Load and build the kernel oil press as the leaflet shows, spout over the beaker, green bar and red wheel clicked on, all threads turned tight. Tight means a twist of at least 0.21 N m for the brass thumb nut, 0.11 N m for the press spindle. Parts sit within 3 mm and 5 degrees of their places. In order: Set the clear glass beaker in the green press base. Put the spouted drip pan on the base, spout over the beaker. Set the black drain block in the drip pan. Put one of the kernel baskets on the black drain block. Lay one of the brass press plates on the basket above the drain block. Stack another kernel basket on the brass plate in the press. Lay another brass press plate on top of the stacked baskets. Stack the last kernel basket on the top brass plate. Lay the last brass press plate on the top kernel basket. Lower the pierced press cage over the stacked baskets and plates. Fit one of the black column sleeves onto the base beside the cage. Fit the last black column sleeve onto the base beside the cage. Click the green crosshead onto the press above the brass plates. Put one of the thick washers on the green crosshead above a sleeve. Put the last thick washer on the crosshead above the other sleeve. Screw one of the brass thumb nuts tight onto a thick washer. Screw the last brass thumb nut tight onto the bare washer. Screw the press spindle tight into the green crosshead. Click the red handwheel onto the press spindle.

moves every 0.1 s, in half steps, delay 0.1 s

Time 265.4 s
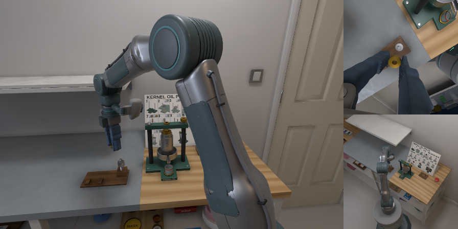C521 R448594403500600500572500430028e511501337

R569430518502434499500
R567432523501436497500
R568434533499436498500
R569440543499438498500
R569454554500444500500
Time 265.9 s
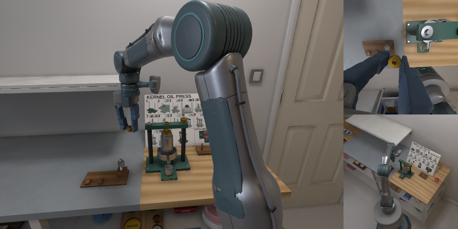C521 R465576409500600499598500482028e520497333

R565468561502450500500
R551482557502462500500
R536490543502476498500
R519496521500488498500
R507498506
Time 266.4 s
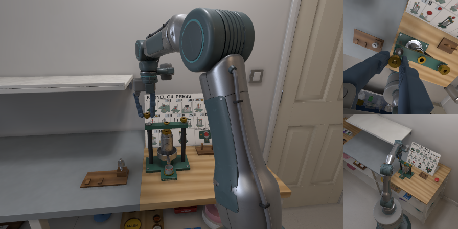C521 R479569424500600499598500521028e523498339

hold
hold
hold
R498512506
R497526512
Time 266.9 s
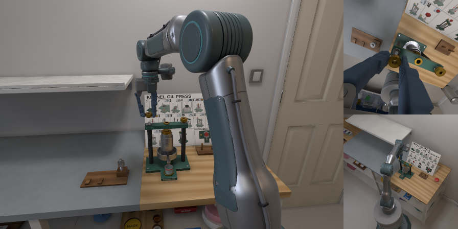C521 R480569425500600499597500523028e523499340

R497526510
R499514502
R503506497
R503506495
R503504497
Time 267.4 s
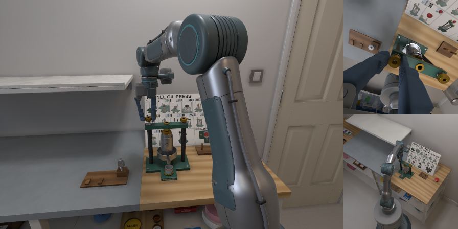C521 R479575426500600499597500523028e522500342

R501502498
hold
hold
R501500496499524502500
R500500492499552502500
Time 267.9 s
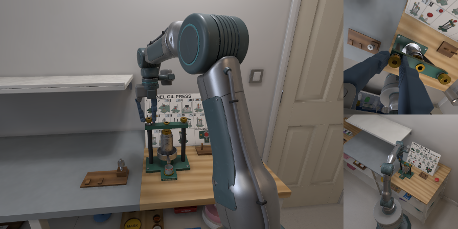C521 R480576426500600499598500522028e522500342

R500500490502582502500
R497500486500604502500
R495500486500618502500
R491500486501620502500
R489500488499620503500
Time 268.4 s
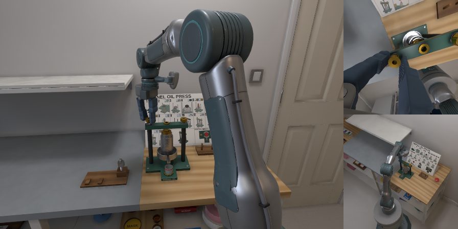C521 R479576423500600500581500442028e523499340

R486500491501620504500
R485500494502620504500
R484500498501620503500
R484500502502620502500
R484500503502620504500
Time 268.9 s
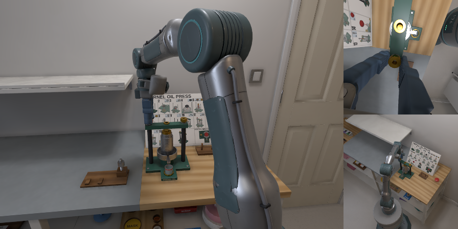C521 R476576422500600500487500401028e522499339

R485500506503618503500
R487500509502618504500
R489500512503620503500
R492500514503616502500
R494500513504596502500
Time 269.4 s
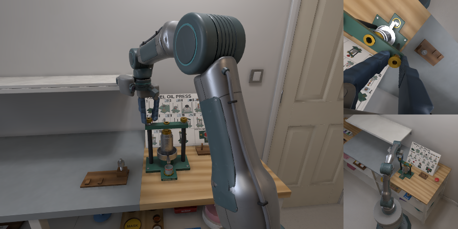C521 R473576424500600500407500464028e520500341

R498498510502570502500
R498496506502538502500
R498492502
hold
hold
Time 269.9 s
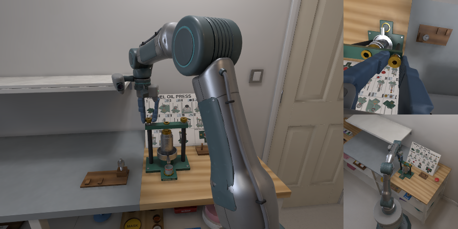C521 R473576425501600500400501506028e519500343

R500494498502476502510
R499496492502448500509
R502498488502416500500
R505500484500394500500
R512496484500384500500
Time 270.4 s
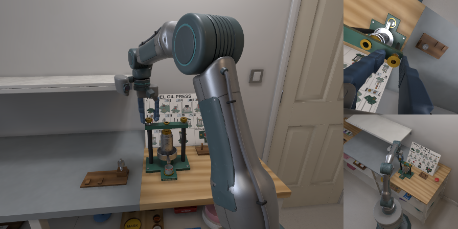C521 R472576424500600501407500462037e520500341

R513496486501382498500
R516498489500380497500
R517498493499380498500
R519498496499380498500
R518498497499380498500
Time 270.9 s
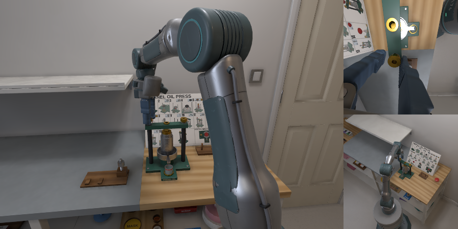C521 R476576421499600500489500401037e522498338

R518498501502380498500
R517498505500382498500
R516496509501382498500
R511496512500380500500
R508496512500380500500
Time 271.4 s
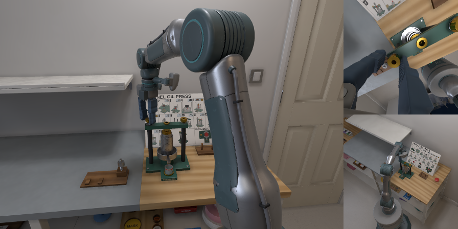C521 R480576423499600499582500443037e523498339

R505498513502384499500
R502498512502406499500
R499498506502436500482
R500498500502486500500
R501496492502534500500
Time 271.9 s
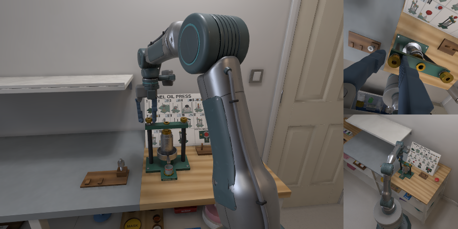C521 R480576426500600499598500520031e522500342

R500496488500578502500
R499496486500606502500
R495496484500616502500
R494496485501618502500
R491496487499618503500
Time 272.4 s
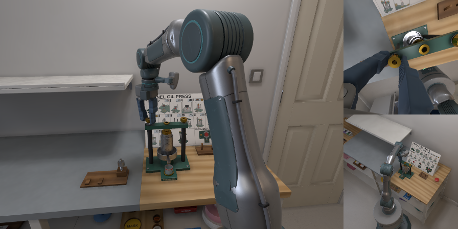C521 R479576423500600500583500444028e523499340

R489496491500618503500
R488496493502618504500
R486496496503618503500
R486496499501618504500
R486496503502616504500
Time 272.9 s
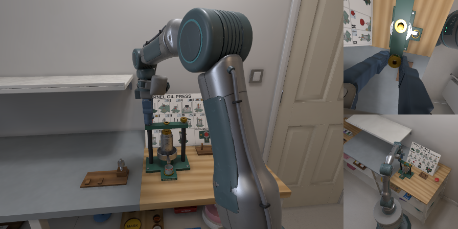C521 R476576422500600500490500400028e522498339

R489496505503616503500
R490496507502618504500
R492496509503618503500
R494496511502614501500
R497496510502594501500
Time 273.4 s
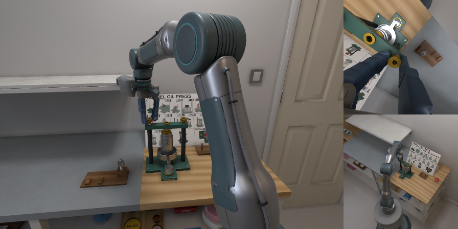C521 R473576424500600501409500460028e520499341

R500496506501568502500
R502496502502536502500
R502496500502514500500
hold
hold
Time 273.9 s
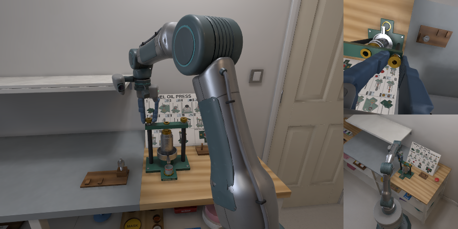C521 R473576425500600501400500501028e519500342

R502496496500476500510
R500496492500448500508
R502496488500418500500
R506498485500396498500
R511498484501384498500
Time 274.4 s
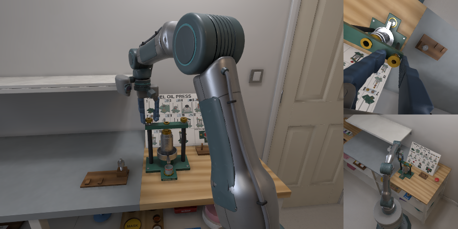C521 R473576424500600501409500459037e520500341

R514498485500382500500
R516498490498382499500
R518496493500382497500
R518496496501382497500
R518496497499382498500
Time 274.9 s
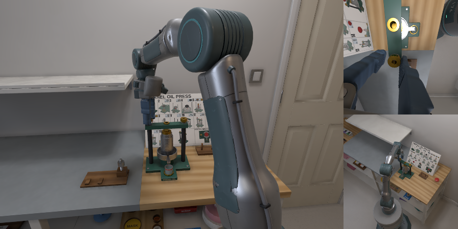C521 R476576421499600501492501400037e522498338

R516498503500382498500
R515498507500382498500
R516498509501382498500
R512498511501382498500
R508498512500382500500
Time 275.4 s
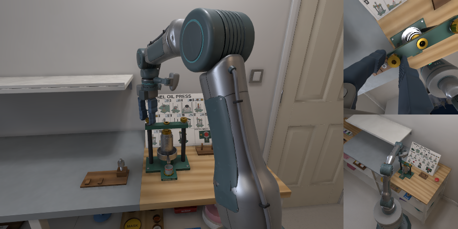C521 R480576423499600499583500445037e523498339

R505498513500386500500
R501496510502406499500
R498498506502436500482
R500496498502486500500
R501498494502536500500
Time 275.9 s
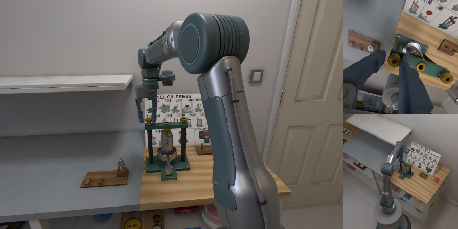C521 R480576426500600499598500521036e522499342

R500498488500580500500
R499498486500604502500
R495498486500616502500
R494498487501618502500
R492496489499618503500
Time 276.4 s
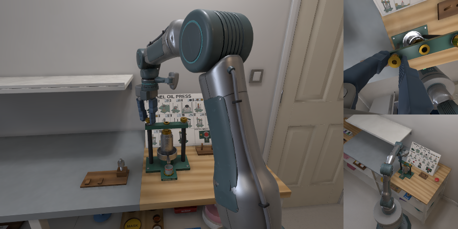C521 R479576423500600500583500444029e523499340

R489496491500618503500
R488496493502618504500
R486496496503618503500
R488496500502618502500
R488496502502618504500
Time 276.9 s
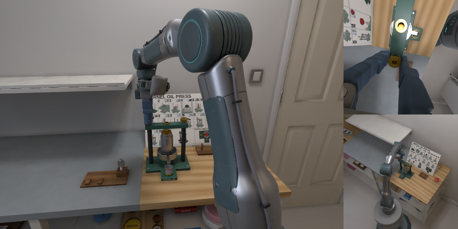C521 R476576422500600500491500400029e522498339

R489496505503616503500
R490496507504616503500
R493496511501618502500
R497496510502614501500
R498496508502594501500
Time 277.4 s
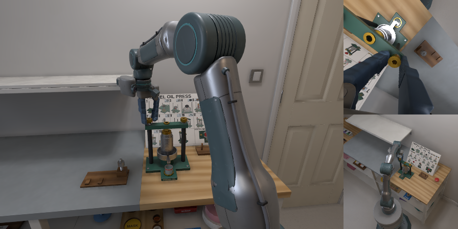C521 R473576424500600500409500459029e520500341

R500496506502568501500
R502496502502538500500
hold
hold
hold
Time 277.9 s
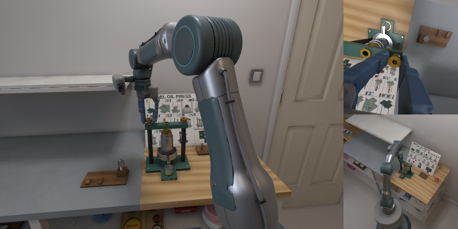C521 R473576425500600501400500500029e519500342

hold
hold
R502496496
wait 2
R502496492500476500510
R502496490500450500508
R502496486500418500500
R506496485500396500500
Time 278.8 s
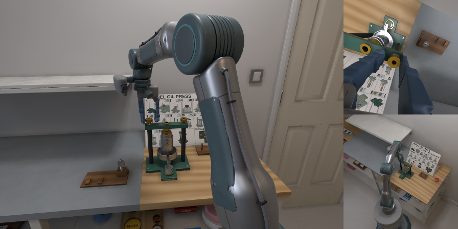C521 R472576424500600501403500476039e520500341

R511498485500386500500
R514498487501384498500
R516498490501382498500
R517496492500382497500
R518496495499382498500
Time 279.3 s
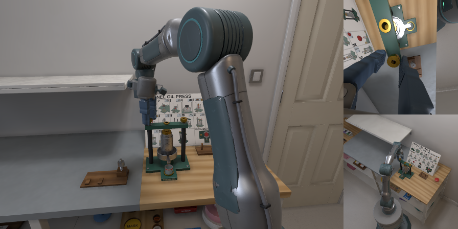C521 R475576421498600501471501404037e522498338

R518498499499382498500
R518498503500382498500
R517498507500382498500
R513498510501384498500
R512498511501384498500
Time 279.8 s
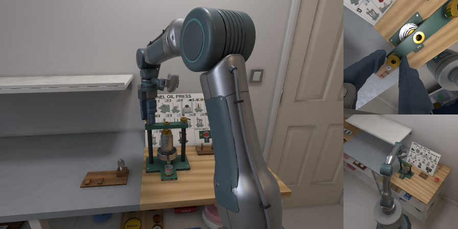C521 R479576422499600499570500428037e523498339

R508496512502382499500
R504496511502386499500
R501498510502406499500
R500498506500436500482
R500498500500486500500
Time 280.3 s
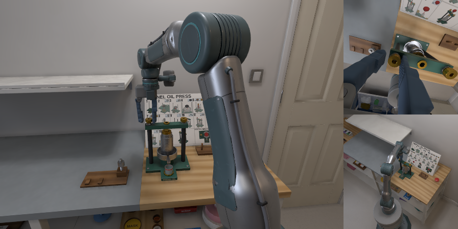C521 R480576426500600499599500515037e522499341

R501498494502536500500
R500498490502580502500
R500498486502606502500
R497498486500616502500
R494498487501618502500
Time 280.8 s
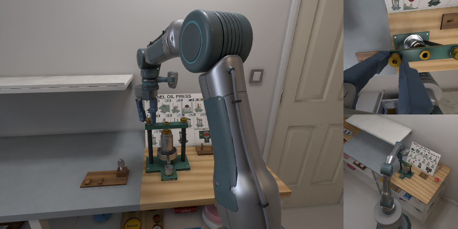C521 R479576424500600500593500463028e523499340

R492498489499618503500
R491498489500618503500
R490498493502618504500
R489498495501618503500
R490498498502618502500
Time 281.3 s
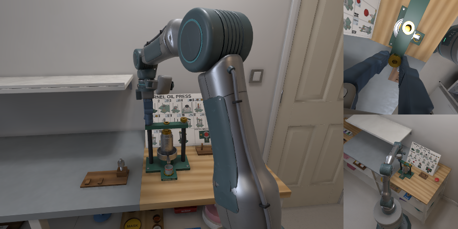C521 R476576422499600500512500401028e522498339

R490498500502618502500
R490496503501618502500
R493496504501618502500
R495496507501618502500
R497496508502614501500
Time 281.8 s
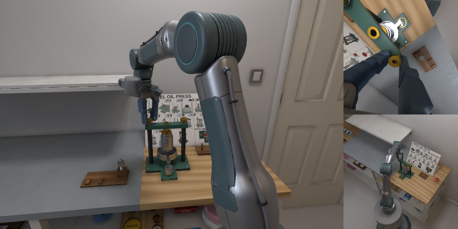C521 R473576423500600501419501441028e521499340

R499496506501594503500
R501496502501570502500
R502496498502538502500
R502496496
R502496494500502500500
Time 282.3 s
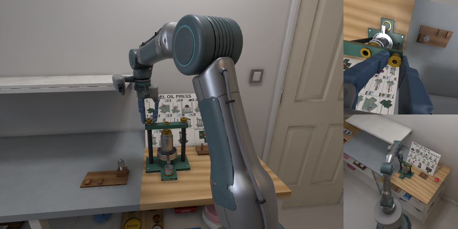C521 R473576425500600501400500500028e519500342

hold
hold
R502496492500476500510
R502496488500448500509
R502496484500418500500
R506496483498394498500
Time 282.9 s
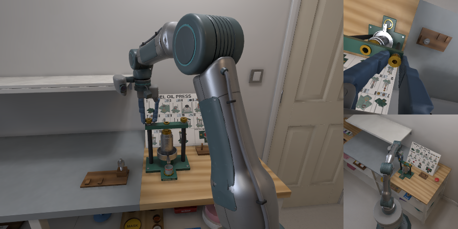C521 R473576425500600502401500484031e520500341

R510498486499384498500
R513500489499382497500
R516498490500382500500
R519496492500382500500
R520496495499382498500
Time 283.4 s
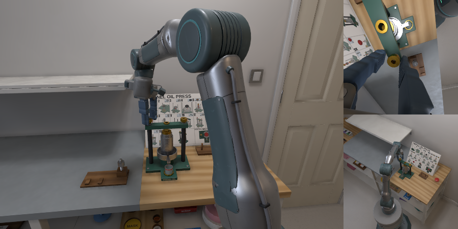C521 R475577421499600501461500408037e522498338

R518498500501382498500
R516498504502382498500
R515498507500382498500
R514498508501382498500
R512498511501384498500
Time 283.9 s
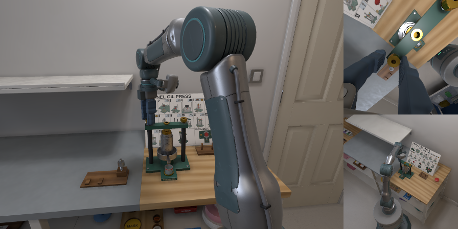C521 R479576422499600500562501422037e523498338

R508496512501384499500
R505496513502386499500
R501498510500406500500
R498498506500436500482
R500498500502486500500
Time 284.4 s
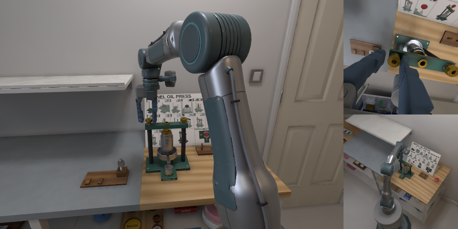C521 R480576425500600499600501509037e522499341

R501496494502536500500
R500496488502578500500
R500496484500604502500
R497496484500616502500
R494496485501618502500
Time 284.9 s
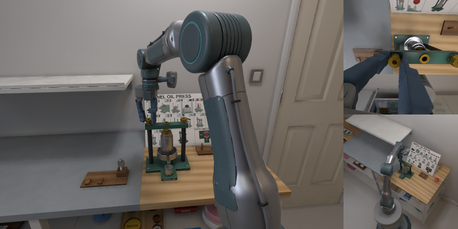C521 R480577424500600500596500473028e523499340

R492496486501618502500
R491496489500618503500
R489496492500618503500
R487496494501618503500
R488496498501618504500
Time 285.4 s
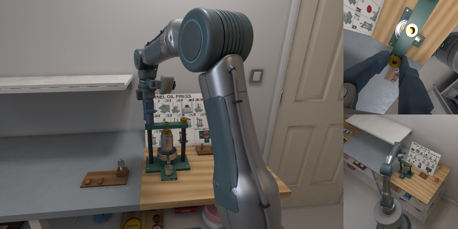C521 R477577422500600500523500403028e522498339

R488496500502616504500
R489496505502616501500
R490496507501618502500
R493496508501618502500
R495496509502614501500
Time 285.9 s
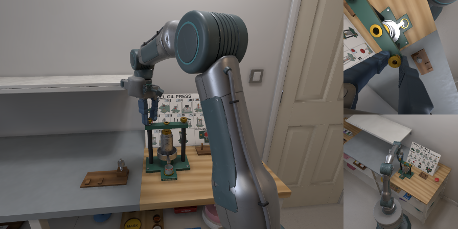C521 R474577423500600500426500433028e521499340

R498496508504594502500
R500496506502568501500
R502496502502538502500
hold
hold
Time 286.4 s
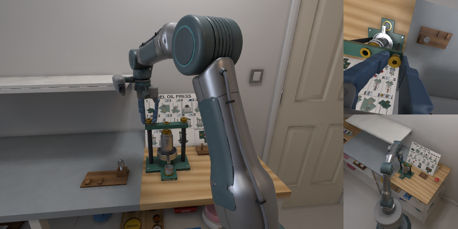C521 R473577425500600501400500499028e519500342

hold
R502496494500476500510
R500496490500448500509
R502496486500418500500
R504496482500396500500
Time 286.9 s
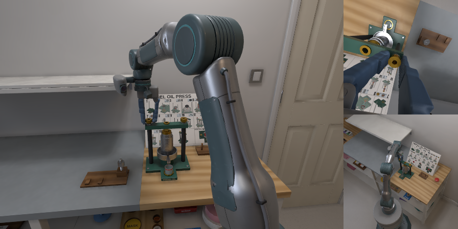C521 R473577425500600501401500483028e520500341

R511496485501384498500
R514498487501382498500
R515498492498382499500
R518498493499384498500
R519498497499384498500
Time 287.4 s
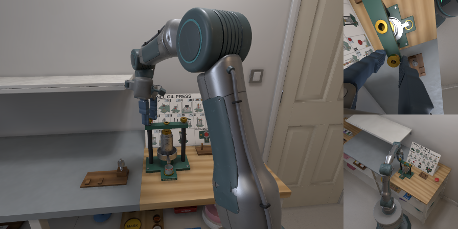C521 R475577421499600501462500408037e522498338

R518498498501382498500
R518498502502382498500
R517496505500382498500
R513496510501382498500
R511498513501382498500
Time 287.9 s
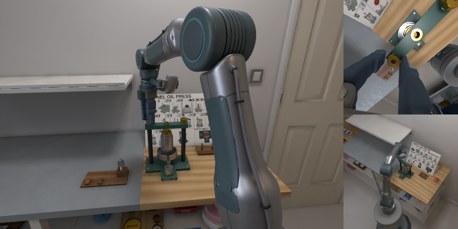C521 R479576422499600500562500421037e523498338

R508498512501384499500
R505498513500388500500
R501498510500406500500
R499498506500434500482
R500496498502486500500
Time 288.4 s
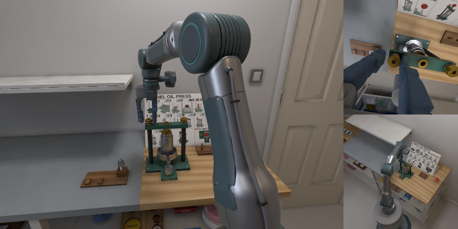C521 R480577426500600499600501509037e522499342

R501496492502536500500
R500496488502580500500
R499496486500606502500
R497496484500616502500
R495496485501618502500
